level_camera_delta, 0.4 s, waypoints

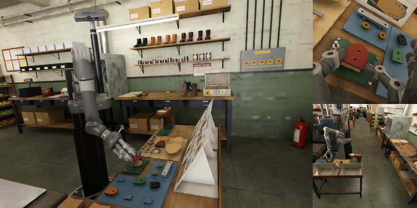R -166 477 915, 79 59 -19, -1 -28 -96, 127, tips 0 -53 176, 30 97 175, 0 97 175, -30 8 170. Base. Camera 1367, -1 21 98, 100 7 0

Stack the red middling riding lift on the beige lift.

R501512500501500499496t500503500i500500500m500500500r500496498 B500500500
